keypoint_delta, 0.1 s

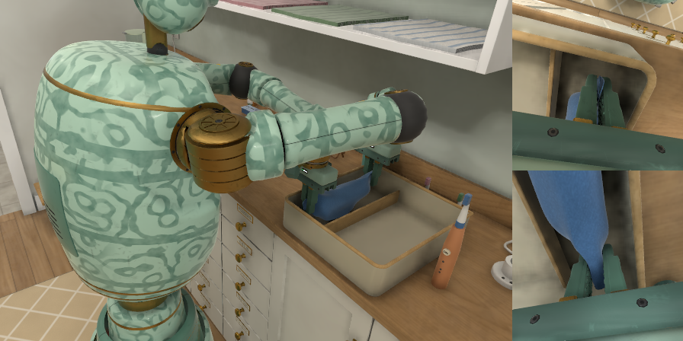R 323 535 913, 0 100 0, -60 0 80, 13. L 140 536 776, 0 100 -1, -60 0 80, 4. Base. Camera 600, 2 49 87, 100 -3 0

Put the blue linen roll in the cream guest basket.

R500516500498500504503500496 L499515500498501503504501496 B500500500
